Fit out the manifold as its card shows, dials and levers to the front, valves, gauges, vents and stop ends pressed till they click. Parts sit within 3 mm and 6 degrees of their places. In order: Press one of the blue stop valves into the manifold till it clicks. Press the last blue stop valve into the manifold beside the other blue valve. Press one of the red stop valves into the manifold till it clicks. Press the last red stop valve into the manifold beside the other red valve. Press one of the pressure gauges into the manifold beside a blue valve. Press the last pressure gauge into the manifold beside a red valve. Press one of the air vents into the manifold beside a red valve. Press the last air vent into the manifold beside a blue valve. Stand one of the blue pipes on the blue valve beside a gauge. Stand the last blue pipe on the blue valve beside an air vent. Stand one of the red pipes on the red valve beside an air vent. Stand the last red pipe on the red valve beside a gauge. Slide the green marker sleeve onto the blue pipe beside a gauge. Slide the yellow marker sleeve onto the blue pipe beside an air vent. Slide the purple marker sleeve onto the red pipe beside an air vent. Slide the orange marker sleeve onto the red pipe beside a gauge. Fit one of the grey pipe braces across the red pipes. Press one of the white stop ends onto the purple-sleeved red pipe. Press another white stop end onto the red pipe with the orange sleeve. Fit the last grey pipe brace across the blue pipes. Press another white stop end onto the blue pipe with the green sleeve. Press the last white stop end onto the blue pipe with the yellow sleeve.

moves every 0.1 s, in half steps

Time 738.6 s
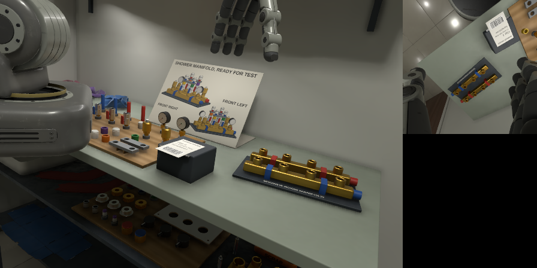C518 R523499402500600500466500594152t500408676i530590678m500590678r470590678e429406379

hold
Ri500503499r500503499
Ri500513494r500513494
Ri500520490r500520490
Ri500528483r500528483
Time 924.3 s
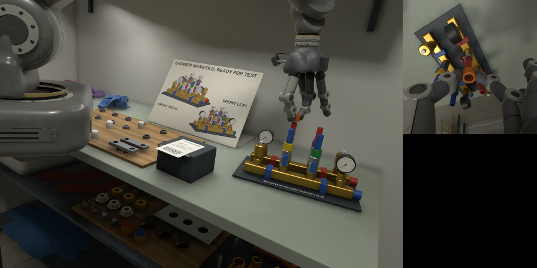C518 R572537445508600497580496560018t500477675i530599675m500518678r470605672e488432400

R500510500
R500508500
R498508500
R498510498
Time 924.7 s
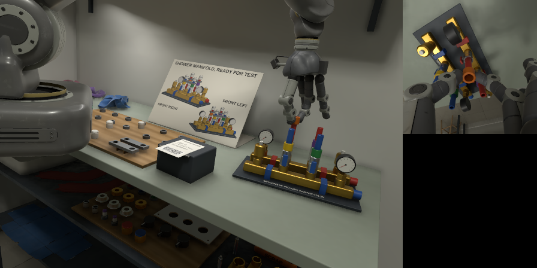C518 R572539445507600497580496560018t500477675i530599675m500518678r470605672e488433400

R500510498
hold
hold
hold
hold
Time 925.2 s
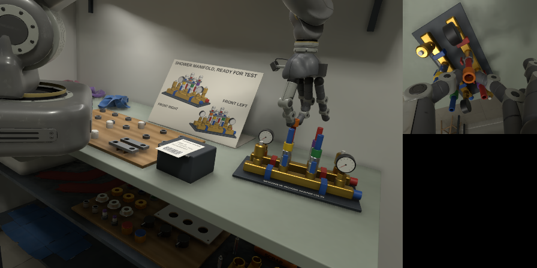C518 R572541444507600497580496560018t500477675i530599675m500518678r470605672e488433400

R500520500
R500538500
R502544500
R502538500
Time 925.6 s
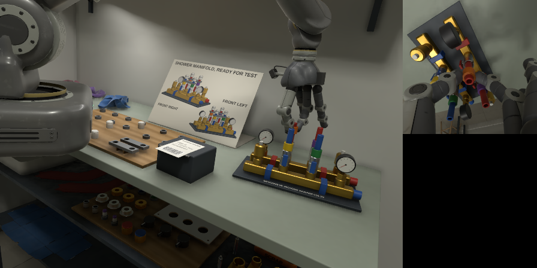C518 R572547445507600497580496560018t500477675i530599675m500518678r470606672e491435401

R500530500t500509497m500487496r500502498
R498522500t500507498m500490497r500502499
R500514500t500502499m500497499r500501499
R500506500t500499500m500501500r500502499
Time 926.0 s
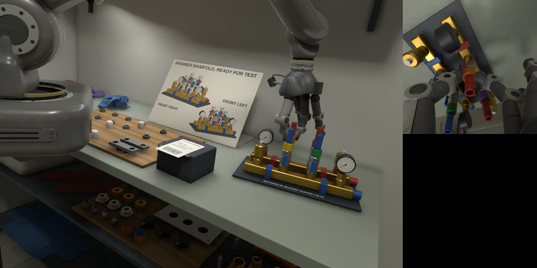C518 R572553445507600497580496560019t500477675i530599675m500518678r470604673e492437402

Rt500497500m500502500
Rt500496500m500503499
Rt500495500m500504499
Rt500495500i500512492m500507500r500509494
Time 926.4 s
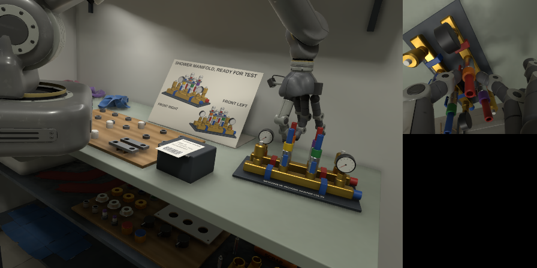C518 R572553445507600497580496560026t500473675i530599675m500522677r470605672e492437402

Rt500498500i500519488r500507495
R500490500i500519487r500513490
R500468500i500514490r500508494
R496444499t500492500m500508500r500510492
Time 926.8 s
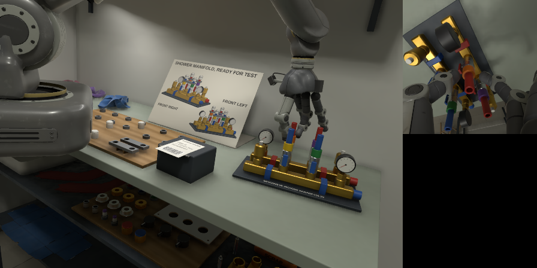C518 R572550445508600497580496560033t500470675i530618663m500527678r470617664e491436401

R490424498t500484500i500508493m500517500r500508493
R470426499500494500500t500476500i500505496m500524500
R435452501502480502500t500473500i500504496m500527500r500504496
R413480502501470504500t500471500m500527500r500505496
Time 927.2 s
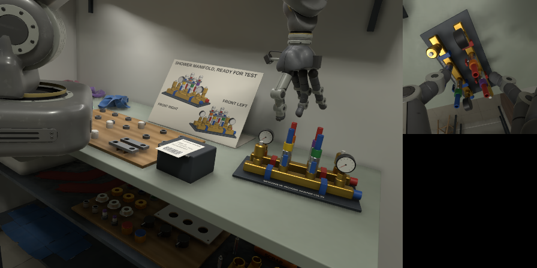C518 R567536445508600498577495564068t500454676i530623658m500546678r470621660e482427398

R411498501501466504500
R415506502501466504500r500504497
R421510501501466506500r500501499
R423510499501464506500
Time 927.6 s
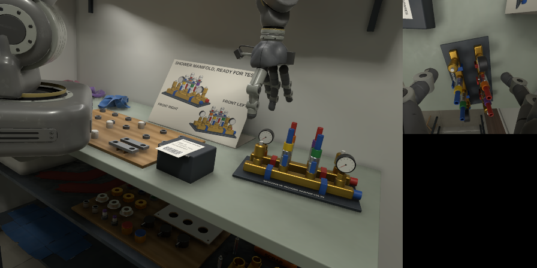C518 R545536445505600502555496583114t500430676i530625657m500568678r470626656e472419393

R427510500501464506500
R429510500501466506500
R431512501501466504500r500502498
R433514501499466504500
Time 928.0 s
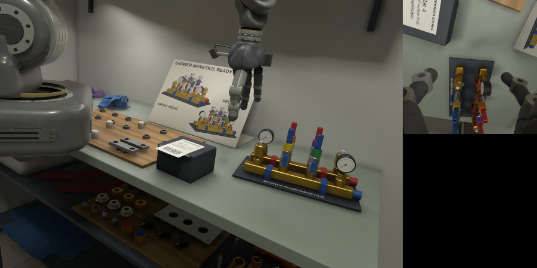C518 R529539445502600504530496595115t500430676i530625657m500568678r470623659e465415390

R433512501499466506500
R433512501499466506500
R435512501499464506500
R435512501499464506500
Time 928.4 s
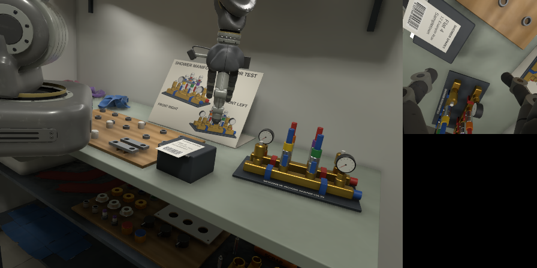C518 R514542446497600503503498600115t500429676i530625657m500568678r470623659e459413389

R435510501499466504500
R433510503499466504500
R433512501499466506500
R433514501499466506500
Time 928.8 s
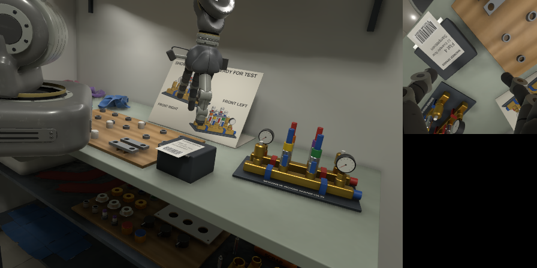C518 R499544446494600501477498597115t500429676i530625657m500568678r470623659e454411388

R433512501497466506500
R431512503497464504500
R429514502497464504500
R427516502497466504500
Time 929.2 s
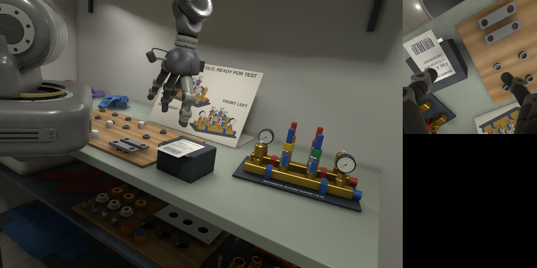C518 R486547447492600497454498589115t500429676i530625657m500568678r470623659e450410389

R425518502497466504500
R421522501497466504500
R416528502497466504500
R416536502497468504500
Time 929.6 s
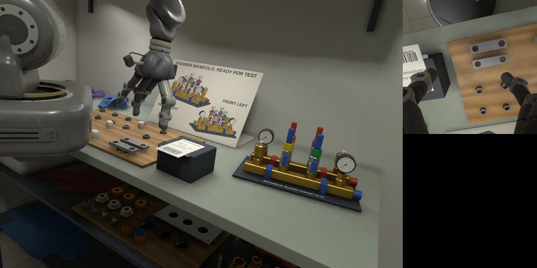C518 R466552447491599492429499571115t500429676i530625657m500568678r470623659e447410391

R418548503497472504500
R435552501498478502500
R461548502500490502500
R482536501
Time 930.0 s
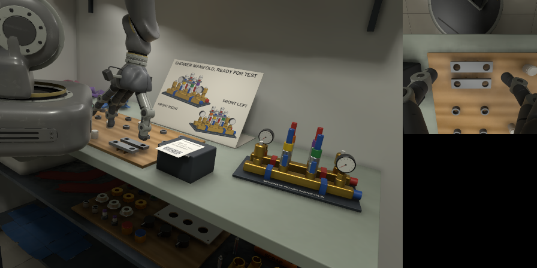C518 R453562447492599489419500559115t500429676i530625657m500568678r470623659e454413399

R494516499
hold
hold
hold
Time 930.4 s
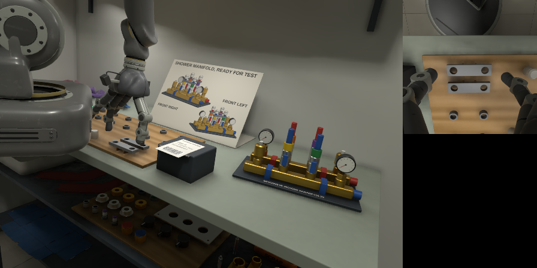C518 R451565447491599489419499559115t500429676i530625657m500568678r470623659e455414401

hold
R502500500
hold
hold
hold
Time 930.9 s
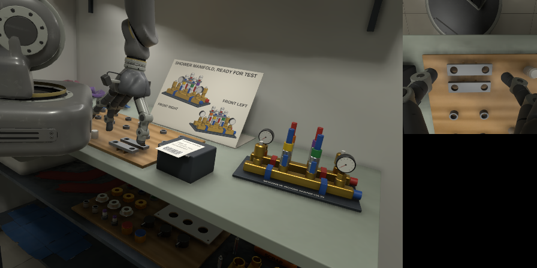C518 R452565447491599489419499559115t500429676i530625657m500568678r470623659e455414401

R500518500
R500534500e530520525
R500540500500498500500e532522530
R498536500t500505500m500496500r500502498e523518530
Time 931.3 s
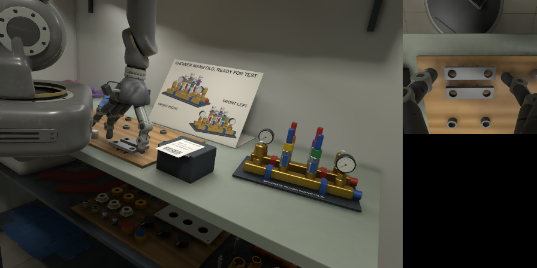C518 R452572447491599489419499559115t500429676i530625657m500568678r470623659e460417405

R498524500500500498500m500495500e513512522
R500514500t500509500m500492500
R500506500t500510500m500489500
R500502500m500495500
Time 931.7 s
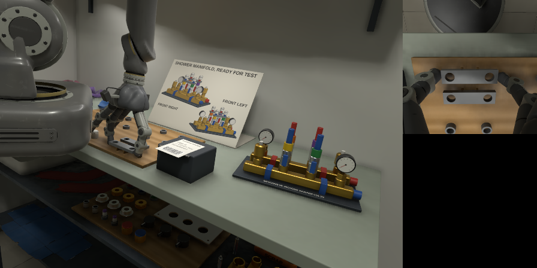C518 R451575448491599489419500559098t500438676i530625657m500559678r470622660e463419409

Rt500507500m500495500
R500498500t500497500i500499501m500495500
Rt500502501i500494505m500485500r500499500
R500502498t500508501i500493506m500477499r500495504
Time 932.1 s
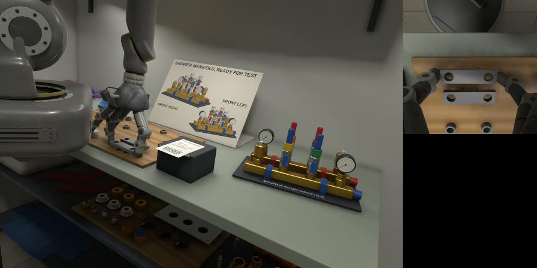C518 R451575448492599489419500559096t500436676i530622659m500556678r470619662e462419409

Rt500512501i500492506r500492506
Rt500518500i500492506m500478498r500494505
Ri500492506r500496503
Ri500492505m500477497r500498501
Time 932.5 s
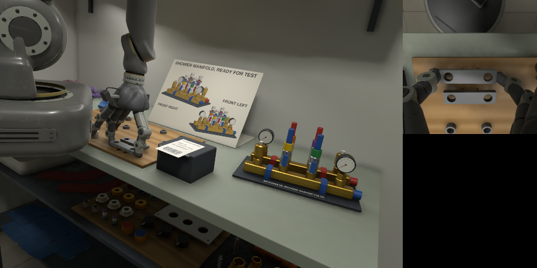C518 R452575447492599489419500559094t500438676i530612666m500555678r470610669e462419409

R500498500i500492505
R500478500t500516500i500492505
R502454498i500492505r500496502
R508430491i500492505r500494503
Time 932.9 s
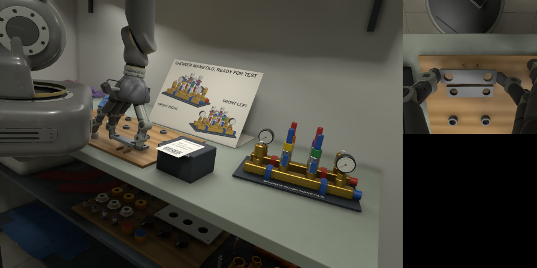C518 R452568447492599489419500559094t500437676i530603672m500555678r470606671e459416404

R517416483i500491504r500494503
R529412472i500494503r500494503
R541416462i500496502r500494503
R554428452500498502500
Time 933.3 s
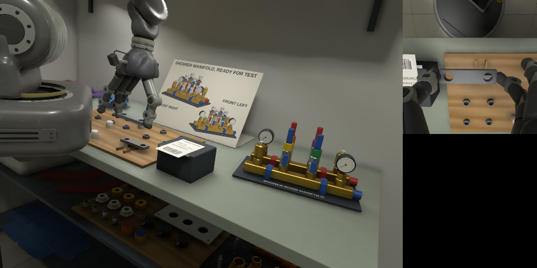C518 R459549440492599490419499558094t500437676i530596676m500555678r470599674e440408388

R564440444m500477498r500495502
R571452439498498502500
R575462437
R581472436496496499500
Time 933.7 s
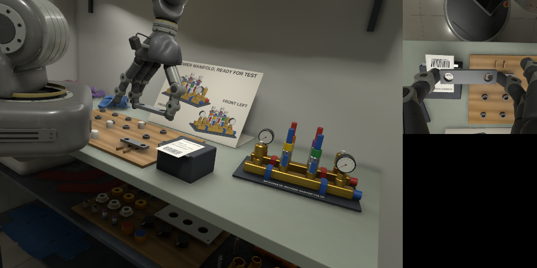C518 R475539427491599490418498557094t500438676i530595676m500555678r470595676e426407383

R585478439
R588486444498496500500
R592492446498496500500
R597494453498496498500
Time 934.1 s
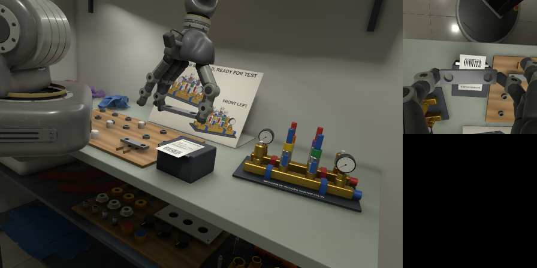C518 R494536415491599489416498554094t500438676i530595676m500555678r470595676e433407382

R600494462498496498500
R604496473498496498500
R606496485498494498500
R606496497498494498500
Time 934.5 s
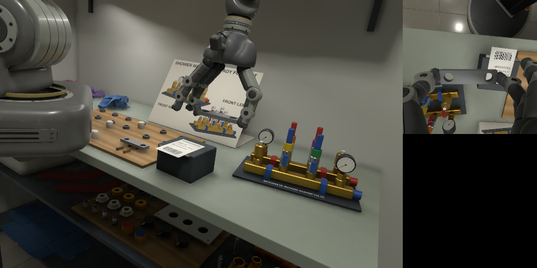C518 R517535410492599489414498551094t500438676i530595676m500555678r470595676e449409380

R604496509498496498500
R602496521500496498500
R600496531500494498500
R597496538
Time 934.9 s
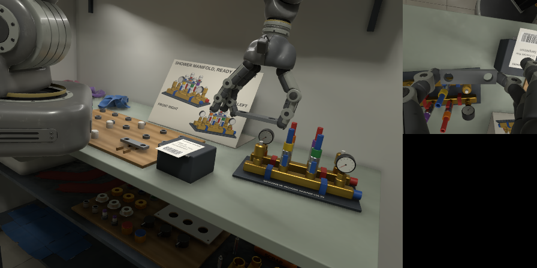C518 R537534414492599489412499548094t500438676i530595676m500555678r470595676e468416380

R594496546498496498500
R593498552500496498500
R590498555500496498500
R586498557
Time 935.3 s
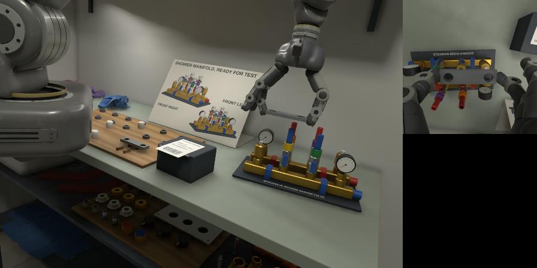C518 R560533426492599488411499545094t500438676i530595676m500555678r470595676e485427386

R583500560500496498500
R581502562
R574504557500498498500
R556510544
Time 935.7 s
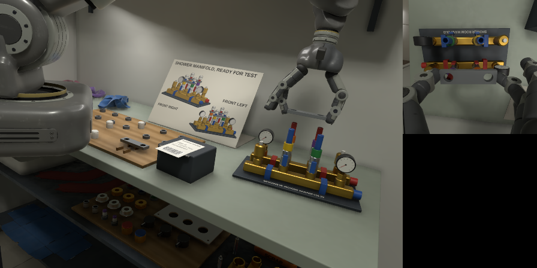C518 R577534439492599488410498544094t500438676i530595676m500555678r470595676e499442396

R534514528
R516510513
hold
hold
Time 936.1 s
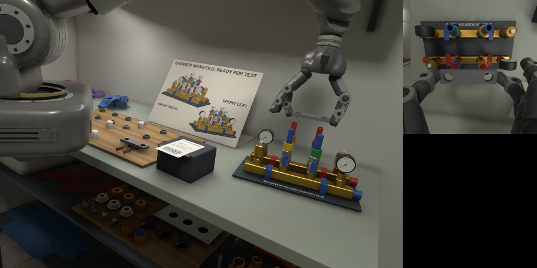C518 R580536442493599488410499544094t500438676i530595676m500555678r470595676e502448399

hold
hold
hold
R500502500500498500500
R498506502500494500500
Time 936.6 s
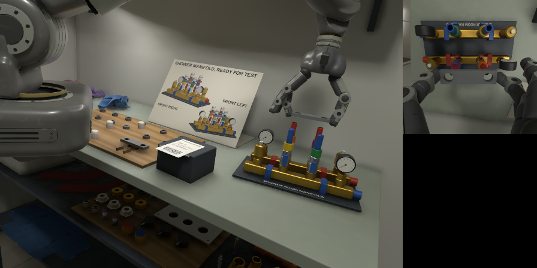C518 R580536442493599488410499543094t500438676i530595676m500555678r470595676e502448399

R497510504500492500500
R498508502
R498508502
R500510500
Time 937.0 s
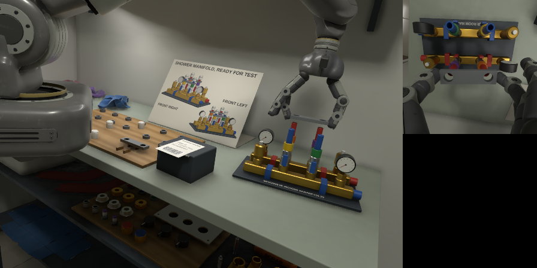C518 R579538442494599487408499540094t500438676i530595676m500555678r470595676e502448399

R500510500
R500510500
R500508500
R500508500
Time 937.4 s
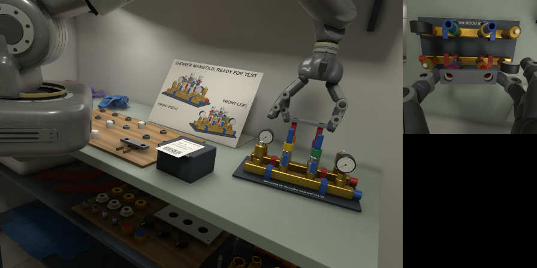C518 R580540442494599487408499540094t500438676i530595676m500555678r470595676e503449399

R500508500
R500510500
R500510498
R500508498
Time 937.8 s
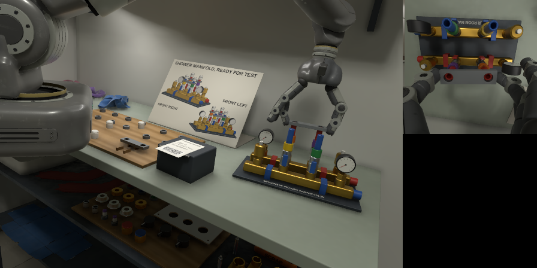C518 R580543442494599487408499540094t500438676i530595676m500555678r470595676e503449399

R500506500
hold
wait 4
R498500500
hold
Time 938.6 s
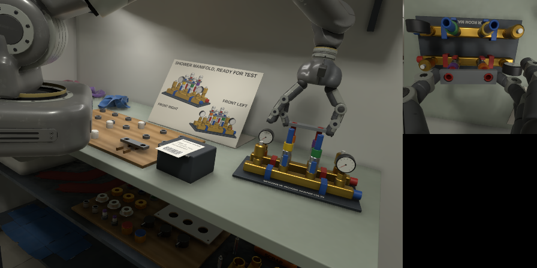C518 R579543442494599487408499540094t500438676i530595676m500555678r470595676e503449399

hold
R500516498500502500500
R500530498
R500532500500502500500
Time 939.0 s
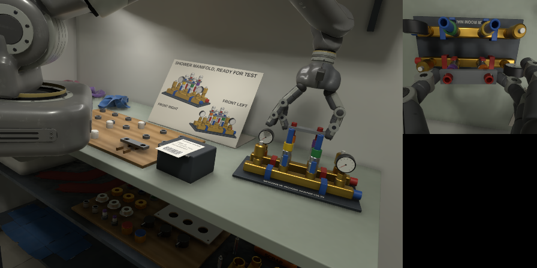C518 R579547442494599487409499541094t500438676i530595676m500555678r470595676e504450399

R500524500t500512500m500482499
R498514500t500504500m500494500
Rt500499500m500501500
R500500500t500498500m500502500
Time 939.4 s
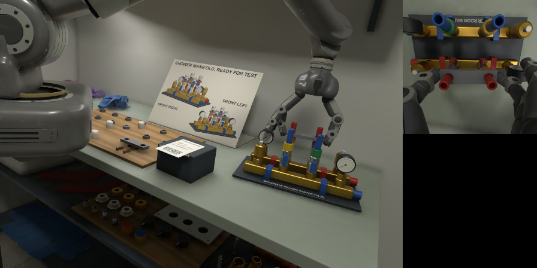C518 R579550442494599487409499542096t500437676i530595676m500557678r470595676e505452399

Rt500498500
hold
hold
hold
R500496500
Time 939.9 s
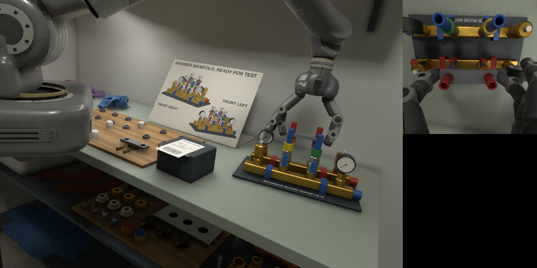C518 R579550442494599488409499542100t500435676i530595676m500558678r470595676e505452399

R494480501
R479464503
R446466509500502500500
R413480514t500489500i500530480m500496500r500530481
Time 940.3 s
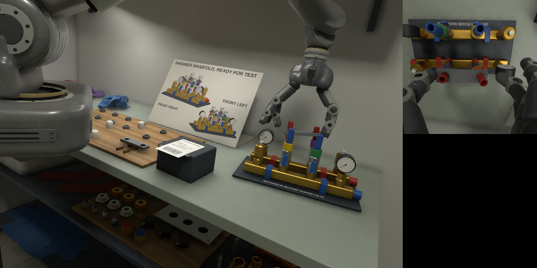C518 R573544443495599488409501542111t500424675i530596676m500558678r470596676e501445398

R391494521502502502500m500488500
R380504525502504502500i500524483m500488500
R392506519502504500500t500499501m500488500
R392510517t500497500m500488500e454456486
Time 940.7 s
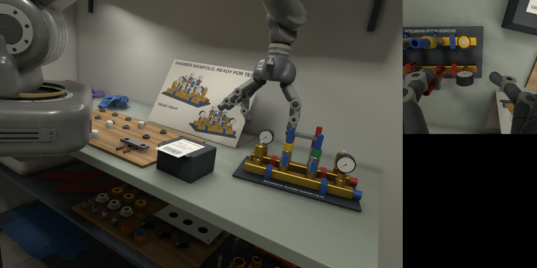C518 R548545447494599489410500544099t500422676i530624657m500545678r470624658e489432396

R392510517502502502500t500497500m500488500
R394510517502504502500m500488500
R394512519502504500500t500511501i500499501m500494499r500499500
R394512519t500513500i500501500m500497500r500500499
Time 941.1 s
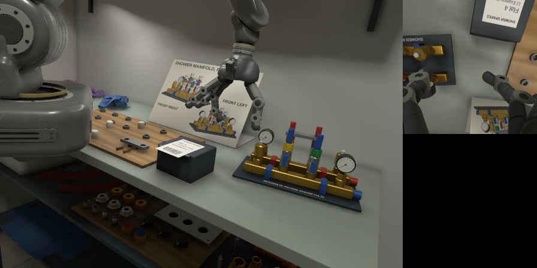C518 R527547451495599490411500546089t500421676i530624657m500533678r470624658e478424394

R394510517502502502500t500520500m500498500
R394510517502504502500t500519499
R396512517502504500500t500517499
R394512517502504500500t500514500
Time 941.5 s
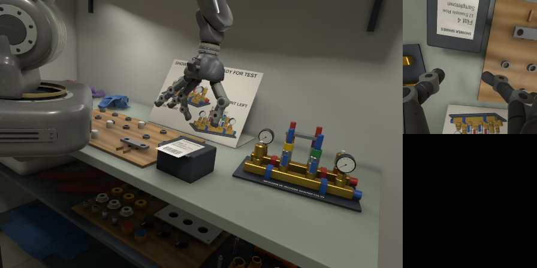C518 R500550456495600492413499549063t500444676i530625656m500531678r470619662e468418395

R394512517t500512500
R396512517502502502500t500512500
R396510517502504500500t500512500
R394510517502504500500t500512500
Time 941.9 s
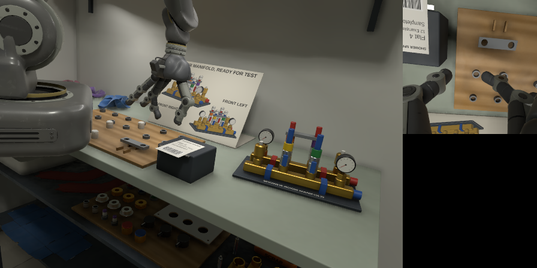C518 R477553460495600493414499551050t500458676i530625656m500531678r470619662e459415398

R394512517502502500500t500501500m500498500
R394512517502502502500t500505499i500496503m500490498r500503497
R396512517502502502500t500504500i500499500m500501500r500505495
R394514517504504501500t500505500m500502500
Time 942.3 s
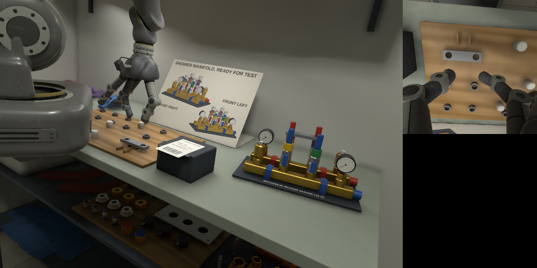C518 R453556464495600494415499553041t500463676i530623658m500527677r470618662e452413401

R394516517t500505500m500505501
R396518517t500503500i500501499r500505496
R400522518502502502500i500500501
R408526515i500500501r500505496
